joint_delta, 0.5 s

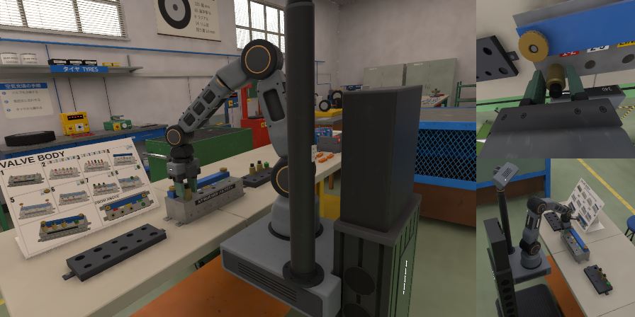R joints -23 7 123 0 49 22, 389 136 955, 1 0 -100, 2 -100 0, 38. Torso joints 465. Base. Camera -321 617 1262, 67 -70 -24, -73 -68 -7

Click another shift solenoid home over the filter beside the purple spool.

R501473481500546499500 B500500500
